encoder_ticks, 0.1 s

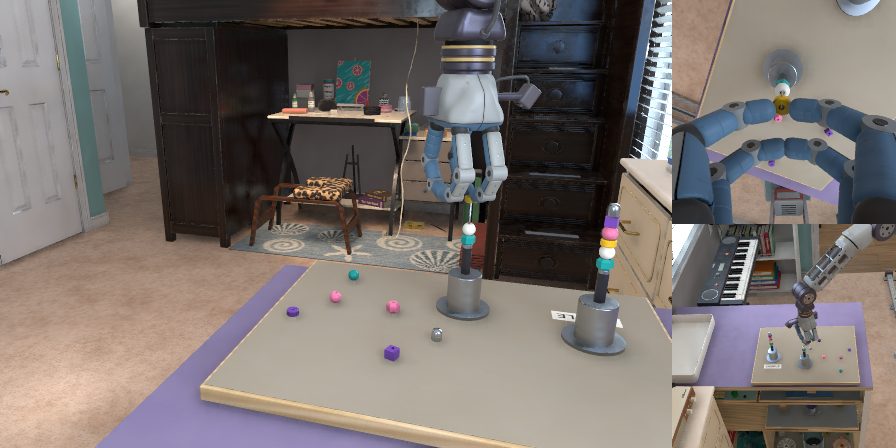R joints -1 64 62 0 54 91, 918 6 165, 0 0 -100, 0 -100 0, 9, tips 18 -14 132, 18 12 131, -18 6 129, -18 -6 129. Torso joints 551. Base. Camera 631 -570 334, 22 93 -30, 97 -23 0
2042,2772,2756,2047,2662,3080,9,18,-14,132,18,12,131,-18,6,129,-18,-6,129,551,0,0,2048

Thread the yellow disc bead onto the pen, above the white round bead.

2042,2778,2755,2047,2658,3080,0,18,-7,128,18,1,126,-18,0,126,-18,0,126,551,0,0,2048
